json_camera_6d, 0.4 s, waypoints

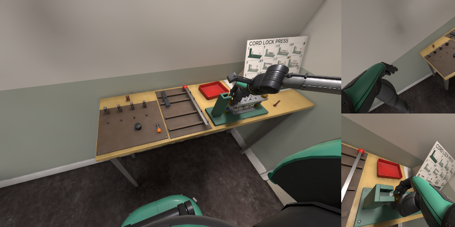R 286 -57 567, -5 62 78, 20 -76 62, 16, tips 15 30 124, 25 62 125, 5 61 125, -10 43 56, -22 42 51. L -425 -7 121, -4 64 77, 31 74 -60, 96, tips 15 12 123, 21 -106 124, 4 -106 125, -13 -107 122, -28 -104 102. Base. Head -18 42. Camera 479, 5 -64 -77
{"right": {"position": [0.286, -0.057, 0.567], "rotation": [-0.978, -0.188, 0.089, 0.202, -0.760, 0.618], "gripper": 0.016, "thumb": [0.015, 0.030, 0.124], "index": [0.025, 0.062, 0.125], "middle": [0.005, 0.061, 0.125], "ring": [-0.010, 0.043, 0.056], "little": [-0.022, 0.042, 0.051]}, "left": {"position": [-0.425, -0.007, 0.121], "rotation": [0.951, -0.209, 0.227, 0.306, 0.742, -0.596], "gripper": 0.096, "thumb": [0.015, 0.012, 0.123], "index": [0.021, -0.106, 0.124], "middle": [0.004, -0.106, 0.125], "ring": [-0.013, -0.107, 0.122], "little": [-0.028, -0.104, 0.102]}, "base": [0.000, 0.000, 0.000], "head": [-0.315, 0.734]}

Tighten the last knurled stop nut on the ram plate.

{"right": {"position": [0.287, -0.057, 0.567], "rotation": [-0.977, -0.194, 0.093, 0.209, -0.756, 0.620], "gripper": 0.020, "thumb": [0.015, 0.028, 0.124], "index": [0.025, 0.064, 0.125], "middle": [0.005, 0.063, 0.125], "ring": [-0.010, 0.043, 0.055], "little": [-0.021, 0.041, 0.051]}, "left": {"position": [-0.425, -0.007, 0.122], "rotation": [0.951, -0.209, 0.227, 0.306, 0.742, -0.597], "gripper": 0.096, "thumb": [0.015, 0.012, 0.123], "index": [0.021, -0.106, 0.124], "middle": [0.004, -0.106, 0.125], "ring": [-0.013, -0.107, 0.122], "little": [-0.028, -0.104, 0.102]}, "base": [0.000, 0.000, 0.000], "head": [-0.315, 0.734]}
